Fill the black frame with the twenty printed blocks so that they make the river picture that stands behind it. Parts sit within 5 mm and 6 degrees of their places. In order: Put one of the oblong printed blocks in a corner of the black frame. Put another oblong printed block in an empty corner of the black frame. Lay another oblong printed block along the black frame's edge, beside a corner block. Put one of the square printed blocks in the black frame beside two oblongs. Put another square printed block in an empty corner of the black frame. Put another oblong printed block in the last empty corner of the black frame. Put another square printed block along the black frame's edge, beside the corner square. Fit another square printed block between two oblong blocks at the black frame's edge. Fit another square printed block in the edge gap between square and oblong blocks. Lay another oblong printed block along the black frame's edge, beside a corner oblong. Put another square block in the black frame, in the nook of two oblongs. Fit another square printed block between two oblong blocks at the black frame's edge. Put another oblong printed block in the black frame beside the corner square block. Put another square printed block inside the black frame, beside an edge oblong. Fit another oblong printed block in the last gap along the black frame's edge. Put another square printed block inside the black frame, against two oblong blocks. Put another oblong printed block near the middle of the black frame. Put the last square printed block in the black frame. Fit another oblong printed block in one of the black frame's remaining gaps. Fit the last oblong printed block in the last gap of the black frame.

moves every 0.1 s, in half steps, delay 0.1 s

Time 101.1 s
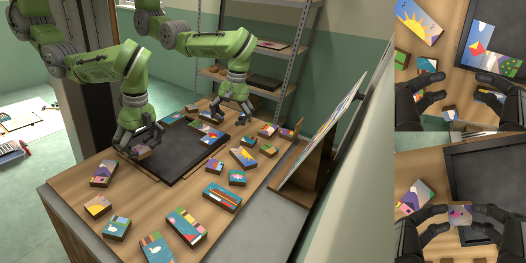C533 R468605382499600500564500577038t518473630i518527630m482527630r482474630e405556425 L534601420500600501412499548048t518532631i518468630m482468630r482532630e483545477

R581496567501400499500 L554482495500590500500
R581496567501402499500 L552482494500590500500
R581498567500402497500e554476504 L552482494499590499500
R581500567500400497500 L554482493499590499500
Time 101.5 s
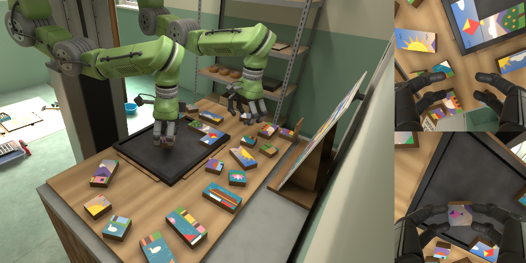C533 R485604395499600500498500600038t518473630i518527630m482527630r482474630e415553425 L546598419500600501458499591048t518532631i518468630m482468630r482532630e491543473

R581500567500400497500 L554478493499590499500
R572502558501412499500 L547480494499580499500
R557506545501432499500 L535488496499562499500
R535506528500456497500 L521496499501538499500
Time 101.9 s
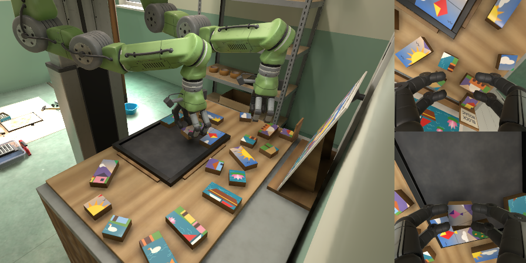C533 R501605409499600500435500576038t518473630i518527630m482527630r482474630e427548427 L557594417500600500518500598048t518532631i518468630m482468630r482532630e500539469

R512502513500480497500 L506496500501518499500
R499498501
hold
hold
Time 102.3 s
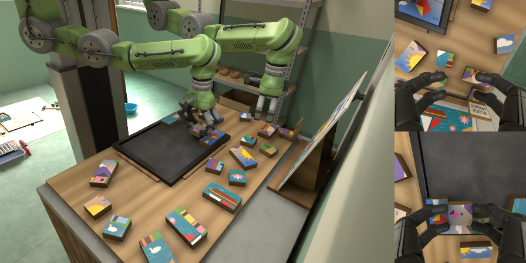C533 R506606412500600500421500561038t518473630i518527630m482527630r482474630e430547427 L560594417500600500536500593048t518532631i518468630m482468630r482532630e502537468

hold
hold
R499500499
hold
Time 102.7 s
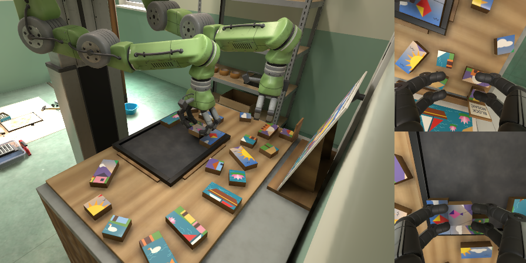C533 R506606412500600500421500562038t518473630i518527630m482527630r482474630e430548427 L560594417500600500535499593048t518532631i518468630m482468630r482532630e502537468

hold
hold
hold
R496502499
R496510499500502500500
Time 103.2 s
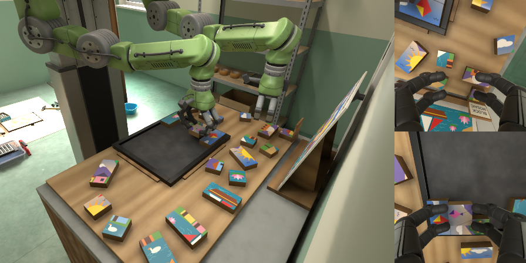C533 R506606412500600500421500562038t518473630i518527630m482527630r482474630e430548427 L560594417500600500535499594048t518532631i518468630m482468630r482532630e502537468

R497518500
R500520503
R501518501
hold
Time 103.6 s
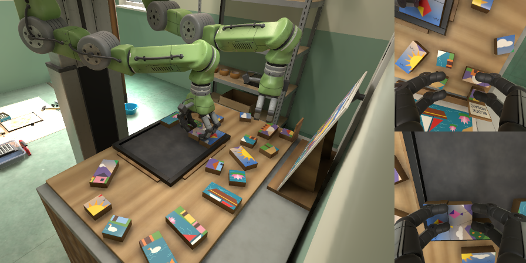C533 R506610412500600500422500562038t518473630i518527630m482527630r482474630e430549427 L560594417500600500535499594048t518532631i518468630m482468630r482532630e502537468

R499502501
R499498501
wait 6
Rt500503499i500496499m500496499r500504499
Rt500501500i500499500m500499500r500501500
Rt500499500i500501500m500501500r500499500
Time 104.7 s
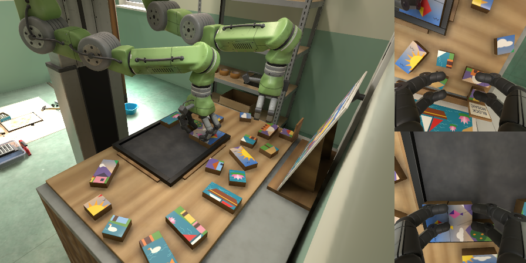C533 R506611412500600500422500562038t518473630i518527630m482527630r482474630e430550427 L560594417500600500535499594048t518532631i518468630m482468630r482532630e502537468

Rt500498500i500502500m500502500r500498500
Rt500497500i500503500m500503500r500497500
Rt500496500i500505500m500505500r500495500
hold
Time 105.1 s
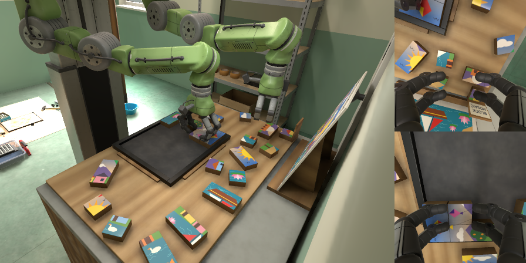C533 R506611412500600500422500562042t518471630i518529630m482529630r482471631e430550427 L560594417500600500535499594048t518532631i518468630m482468630r482532630e502537468

hold
hold
hold
R496492501
R496484501
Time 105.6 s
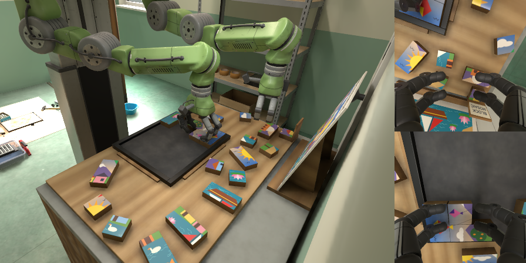C533 R506611412500600500422500562048t518468630i518532630m482532630r482468631e430549427 L560594417500600500535499594048t518532631i518468630m482468630r482532630e502537468

R503480492500496500500
R510482473500490500500
R524478447500480500500 L492498497500506500500
R538472419500468500500 L480500491500518500500
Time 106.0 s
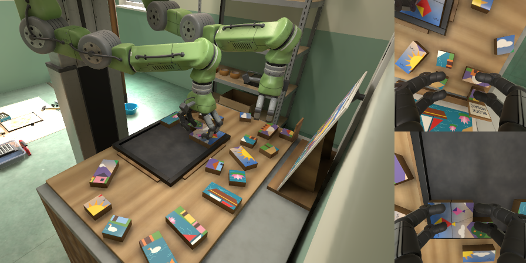C533 R507607410500600500420500560048t518468630i518532630m482532630r482468631e432548426 L560594417500600500535499594048t518532631i518468630m482468630r482532630e502537468

R549464401500460500500 L462500481500538500500
R552462395499458499500 L444498471500558500500
R552458395499458499500 L430498465500570500500
R549450395499458499500 L424498462500574500500
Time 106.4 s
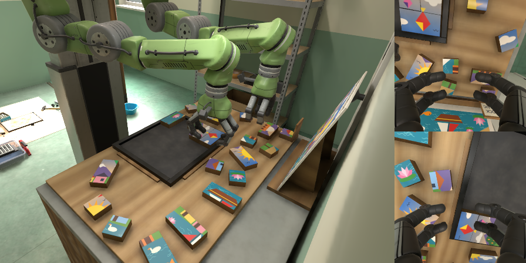C533 R517601391499600500407499538048t518468630i518532630m482532630r482468631e444538416 L553594413500600500557500582048t518532631i518468630m482468630r482532630e498540467

R544454408499464499500 L431498466499568501500
R534474429499472499500 L448498475499552501500
R519492457499482499500 L468498487500532500500
R507498482 L485500495501514501500
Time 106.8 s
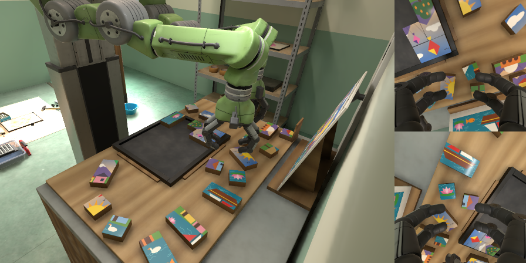C533 R526594372499600500401499513048t518468630i518532630m482532630r482468631e457524404 L540594406501600499588500547048t518532631i518468630m482468630r482532630e491543465

hold
L499498504500500500500
hold
L499498501
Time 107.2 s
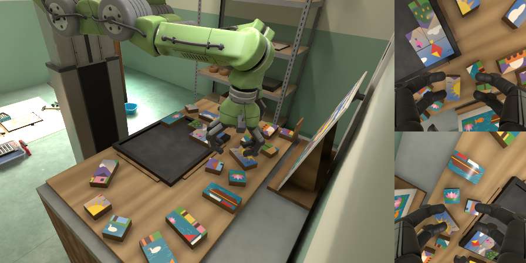C533 R528594369499600500400499510048t518468630i518532630m482532630r482468631e458522403 L539594405500600500591500541048t518532631i518468630m482468630r482532630e490544465

hold
hold
Re497530500 Le504514496
R496498504e500532500 Le504512496
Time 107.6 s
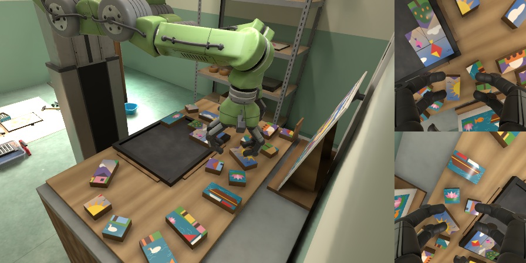C533 R528594369500600500400500510048t518468630i518532630m482532630r482468631e458523403 L539594405500600500591500541048t518532631i518468630m482468630r482532630e490545464

hold
hold
hold
B501500500
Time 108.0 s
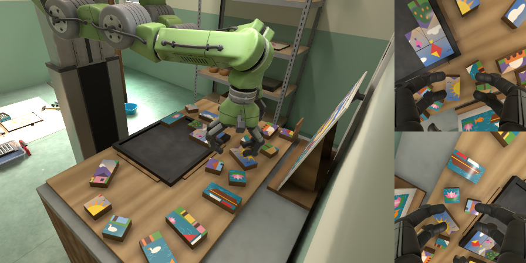C533 R528594370500600500400500510048t518468630i518532630m482532630r482468631e458527403 L539594405500600500591500541048t518532631i518468630m482468630r482532630e490545464

B506500500
B514500500
B520501500
B516501500
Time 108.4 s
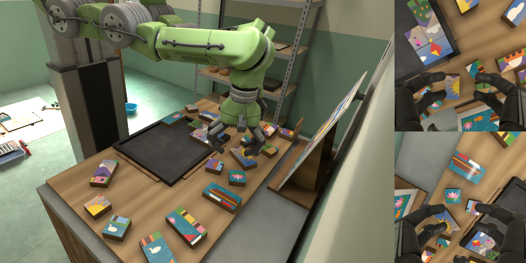C533 R529593369500600500400500510048t518468630i518532630m482532630r482468631e460527402 L540594404501600500591499541048t518532631i518468630m482468630r482532630e492545463

hold
hold
hold
hold
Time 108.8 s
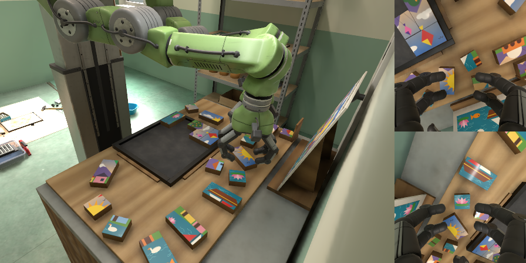C533 R534595365499600500400499510048t518468630i518532630m482532630r482468631e463527399 L546595400500600500591500541048t518532631i518468630m482468630r482532630e495545461

hold
hold
hold
hold
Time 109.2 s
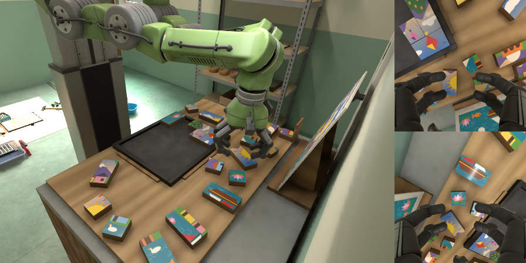C533 R532594366500600500400500510048t518468630i518532630m482532630r482468631e463527399 L543594402501600500591500541048t518532631i518468630m482468630r482532630e495545461

hold
hold
R493496504
R496506501e504504496 L497508503e504506496
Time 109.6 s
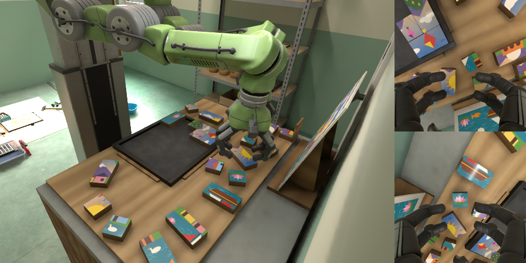C533 R533594366500600500400500510048t518468630i518532630m482532630r482468631e463527399 L544594401500600500591500541048t518532631i518468630m482468630r482532630e495545461

R497524500e504520496 L500526500e504522496
R499542501e503536497 L500542500e503538497
R499548501e503544497 L500546500e503544497
R497542503e503544497 L499542501e503544497
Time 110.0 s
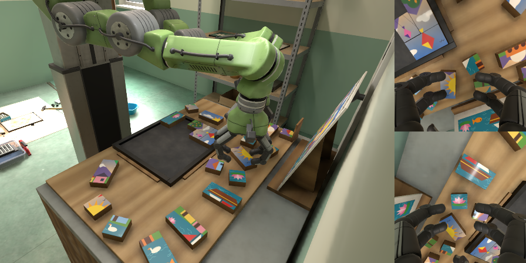C533 R533600366500600500400500510048t518468630i518532630m482532630r482468631e463534399 L544600401500600500591500541048t518532631i518468630m482468630r482532630e495552460

R496530501e503534497 L497530503e503534497
Re503516497 Le503518497
R497500503 L497500503
hold
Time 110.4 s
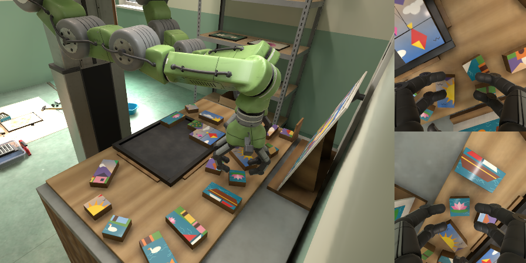C533 R533606366500600500400500510048t518468630i518532630m482532630r482468631e463539399 L544606401500600500591500541048t518532631i518468630m482468630r482532630e495557461

hold
hold
R496504499 L499500501
R496512499
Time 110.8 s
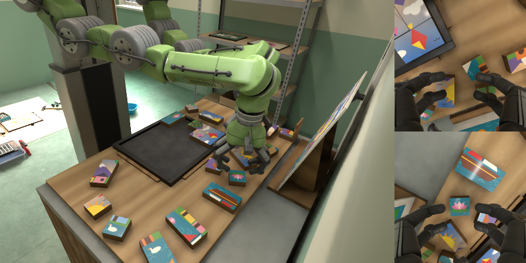C533 R533606366500600500400500510048t518468630i518532630m482532630r482468631e463539399 L544606401500600500591500541048t518532631i518468630m482468630r482532630e495557460

R496522499
R497530500
R497528500
R497522500
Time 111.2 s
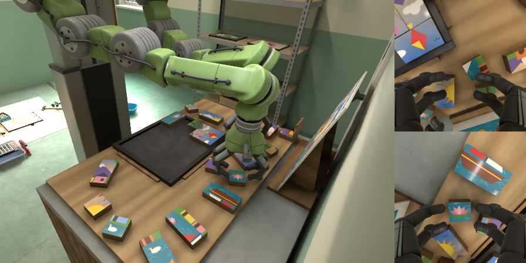C533 R533612365499600500400499510048t518468630i518532630m482532630r482468631e464540399 L544606401500600500591500541048t518532631i518468630m482468630r482532630e495557460

hold
R497502503
hold
hold
Rt500502500i500497500m500497500r500503500
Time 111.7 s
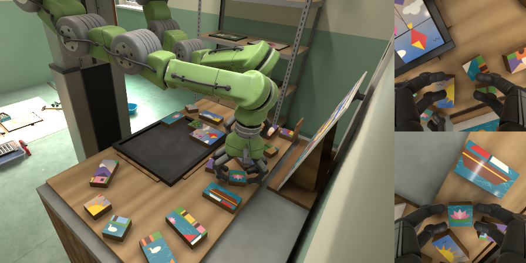C533 R533613365500600500400500510048t518468630i518532630m482532630r482468631e464541399 L544606401500600500591500541048t518532631i518468630m482468630r482532630e495557460

Rt500504500i500495500m500495500r500505500
Rr500505500
Rt500506500i500495500m500495500r500505500
Ri500495500m500495500r500505500
Rt500500499i500499500m500498500r500502500
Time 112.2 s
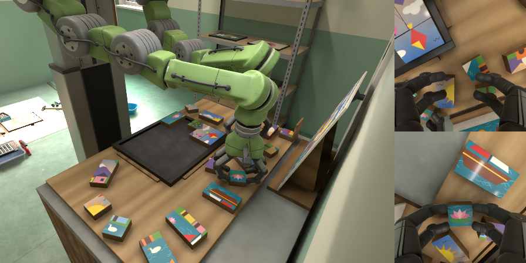C533 R533613365500600500400500510039t518472631i518528631m482528631r482473631e464541399 L544606401500600500591500541048t518532631i518468630m482468630r482532630e495557460

Rt500502498i500496498m500496498r500504498
R494502503i500495498m500495498
R494498503
R496480501i500495498r500505498
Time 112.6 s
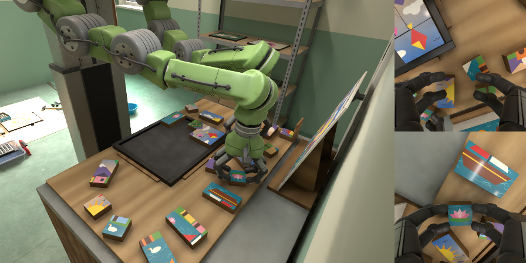C533 R533613365500600500400500510038t518473630i518527630m482527630r482474630e464541399 L544606401500600500591500541048t518532631i518468630m482468630r482532630e495557460

R494460503t500504499i500494498m500494498r500506498
R476454509500492500500i500493498m500493498r500507498
R450464520500484500500t500505499i500492497m500492497r500508497
R420480532500474500500
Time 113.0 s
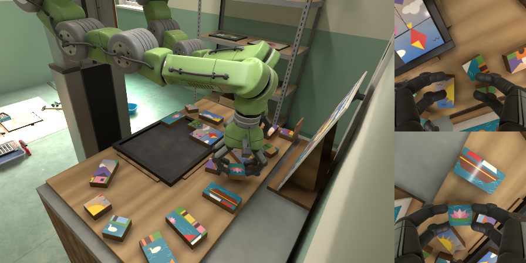C533 R530606366500600500400500506038t518473630i518527630m482527630r482474630e462540399 L544606401500600500591500541048t518532631i518468630m482468630r482532630e495557460

R402490539500468500500
R389498546501462501500t500505498
R380500549501458501500
R372502551500454503500
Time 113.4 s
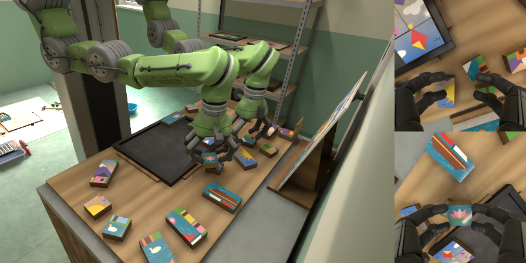C533 R511604374501600500401501483037t518473630i518526630m482526630r482474630e444550407 L544606401500600500591500541048t518532631i518468630m482468630r482532630e495557460

R367500552501452504500e389532552
R366500554501452504500 L497498497
R365502555501452504500 L495502486
R365502555500452503500 L491506470
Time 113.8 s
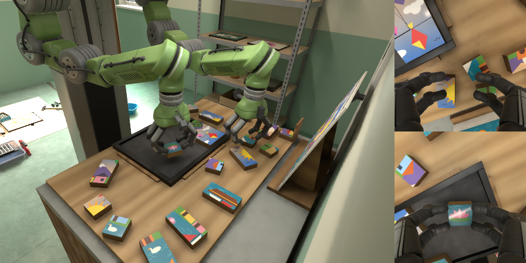C533 R484604384501600499412501452037t518473630i518526630m482526630r482474630e419557419 L544606401500600500591500541048t518532631i518468630m482468630r482532630e496557460

R365504555501452504500 L487510452
R373506550501456504500 L486510442
R399508542503464503500 L487510449
R432508530503476503500 L492510466
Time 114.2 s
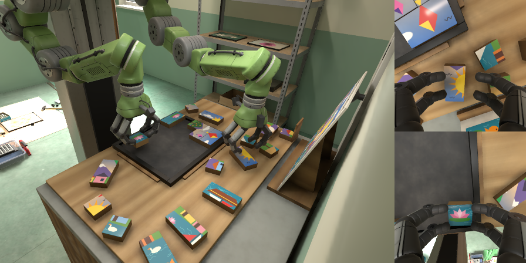C533 R458605395501600499432500427037t518473630i518526630m482526630r482474630e395562431 L542608391500600501591500541048t518532631i518468630m482468630r482532630e496553454

R466506516 L496506484
R489504505500496503500
hold
hold
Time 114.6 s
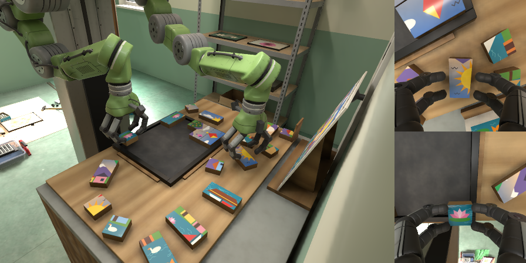C533 R452606397501600500438500421037t518473630i518526630m482526630r482474630e387562436 L541609387500600500591500541048t518532631i518468630m482468630r482532630e497551450

hold
hold
R500500503
R500500503
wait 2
R500500503 L497502503
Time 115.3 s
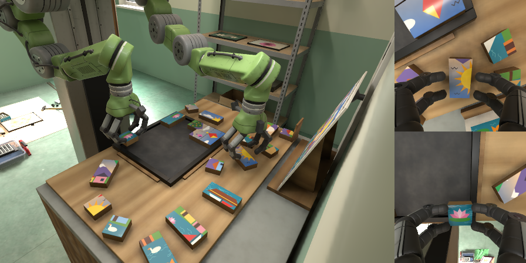C533 R452606397500600500438500421037t518473630i518526630m482526630r482474630e387562436 L541609387500600500591500541048t518532631i518468630m482468630r482532630e497551451

R500502503 L497506500
R500510503e506518497 L497510500e500496497
R500518503 L499510501e503498497
R499522501 L499512504501500501500
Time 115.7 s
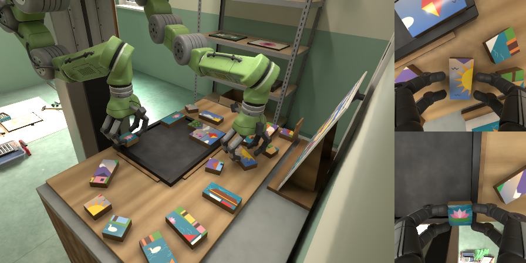C533 R452608397500600500438500422037t518473630i518526630m482526630r482474630e388563436 L541611387500600500591500541048t518532631i518468630m482468630r482532630e496551450

R496520501 L500510503
R496512501 L499506501
R497506503
hold
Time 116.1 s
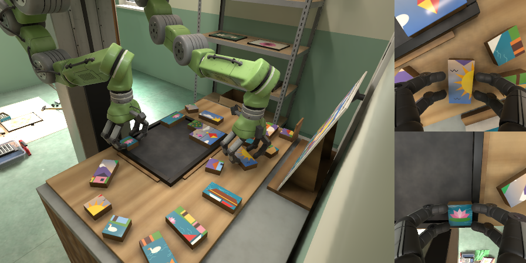C533 R452611397500600500438500422037t518473630i518527630m482527630r482474630e387566436 L541613387500600501591500541048t518532631i518468630m482468630r482532630e497551450

hold
Rt500502499i500496499m500496499r500504499 Lt500496500i500505500m500505500r500495500
Rt500500501i500499500m500499500r500501500 L500498503
Rt500499500i500501500m500501500r500499500 Li500505500m500505500r500495500
Rt500498500i500502500m500502500r500498500 Lt500495500i500505500m500505500r500495500
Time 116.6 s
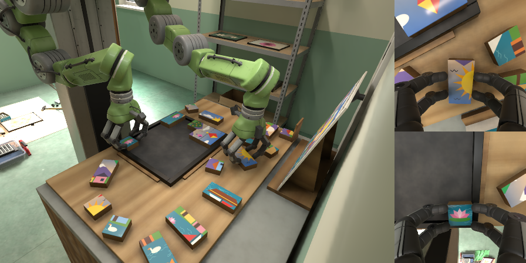C533 R452611397500600500438500422038t518473631i518527630m482527630r482473630e387566436 L541613387500600501591500541041t518529631i518472630m482472630r482528630e497551450

Rt500497500i500503500m500503500r500497500 Lt500495500i500505500m500500501r500499500
Rt500497500i500504500m500504500r500496500 Lt500499499i500502499m500502499r500498499
Rt500497500i500504500m500504500r500496500 Lt500498498i500505498m500506497r500495498
hold
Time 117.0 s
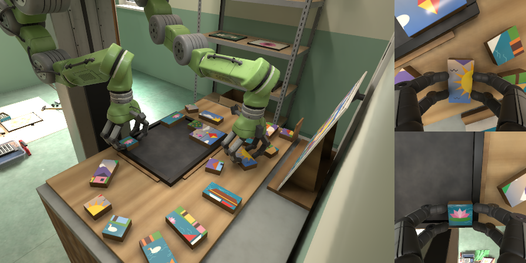C533 R452611397500600500438500421044t518470631i518530630m482530630r482470630e387566436 L541613387500600501591500541038t518527631i518474630m482473631r482527630e497551450

Lt500497499m500505499
Li500505498
R499492501 L497490503t500496499i500506498m500506498r500494498
R499482501 L497468503i500507497m500507497r500493497
R506478486500506500500 L489454500500498500500t500495498i500508497m500508497r500492497
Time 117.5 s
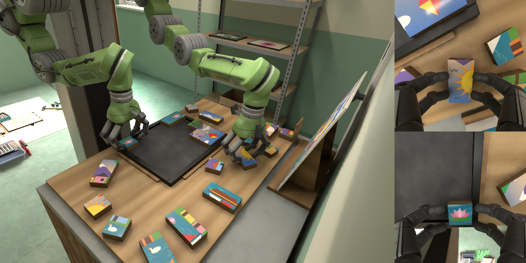C533 R452610397500600500438500421048t518468631i518532630m482532630r482468630e387565436 L541611387500600501591500541038t518527631i518474630m482474630r482527630e497550450

R516482462500514500500 L475456497500494500500
R533488424500526500500 L451472492500488500500
R546494384500540500500e547498468 L427486484500484500500e462516498
R551498360500550500500 L411496480500480500500
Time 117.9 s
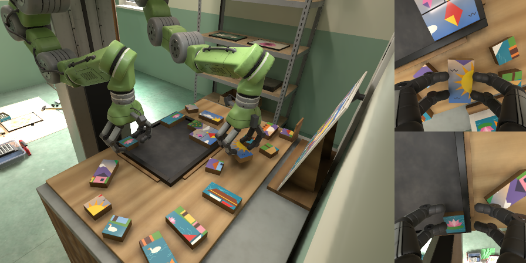C533 R456608387500600501428501430048t518468631i518532630m482532630r482468630e394564432 L534604386500600500588500547038t518527631i518474630m482474630r482527630e494550450

R548498357500554500500 L404500478500478500500
R538496364497554500500 L403500480501476501500
R527498375496554499500 L403498480501476501500
R515496383496554499500 L401496481499478501500
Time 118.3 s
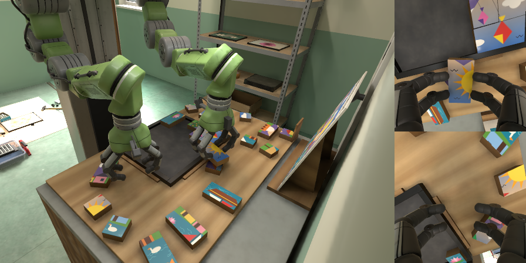C533 R466608355499600502406500466048t518468631i518532630m482532630r482468630e415561410 L512604380500600500579500562038t518527631i518474630m482474630r482527630e481553450

R506496391496554499500 L403498482499478501500
R498498400497554500500 L403500482500478500500
R488502406497554500500 L404500481501478501500
R483506422497548500500 L416502481501480501500
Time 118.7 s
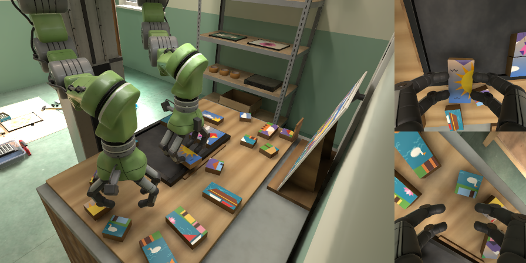C533 R466608335499600501400499499048t518468631i518532630m482532630r482468630e421560398 L494604376501600500569500572038t518527631i518474630m482474630r482527630e474554450

R481510443496538499500 L435506487499484501500
R486508469496524499500 L459504495499490501500
R493502490497512500500 L482502501
R499498501
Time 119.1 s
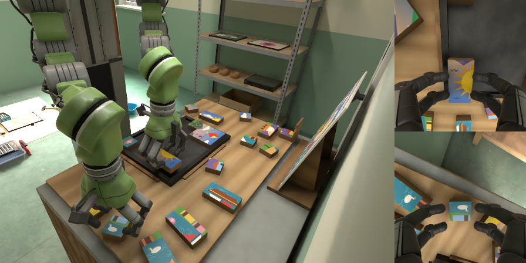C533 R463610324500600500402500522048t518468631i518532630m482532630r482468630e422560389 L482606373500600500562500579038t518527631i518474630m482474630r482527630e468553449

hold
hold
L500498503
hold
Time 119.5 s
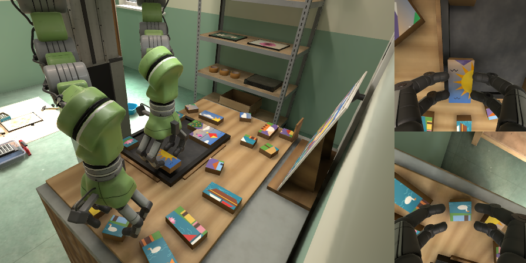C533 R463610325500600500403500523048t518468631i518532630m482532630r482468630e422560389 L483606373500600500562500579038t518527631i518474630m482474630r482527630e468553449

L501498504
hold
hold
hold
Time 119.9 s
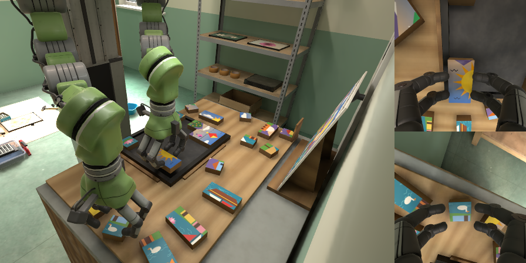C533 R463610325500600500403500523048t518468631i518532630m482532630r482468630e422560389 L483606373500600500562500579038t518527631i518474630m482474630r482527630e468553449

R499502501 L500500503
R497508503500498500500 L500502503
R499510504 L500510503
R499510504 L501518501
R500508503 L500524500
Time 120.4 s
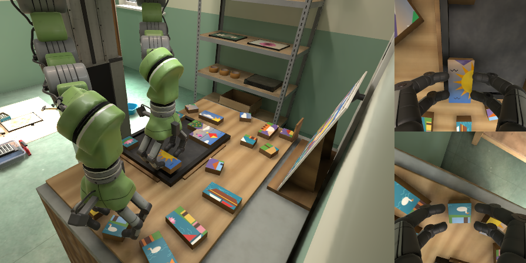C533 R463611325500600500402500522048t518468631i518532630m482532630r482468630e422561389 L483607373500600500562500579038t518527631i518474630m482474630r482527630e468553449

R500508503 L499522499
R500506503 L500514500
hold
hold
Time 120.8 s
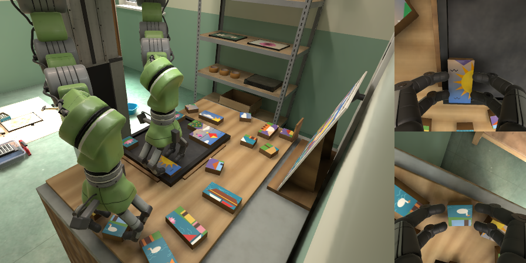C533 R463613325500600500402500522048t518468631i518532630m482532630r482468630e422562389 L483611372500600500562500579038t518527630i518474630m482474630r482527630e468555448

hold
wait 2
R501496501
hold
R501496504
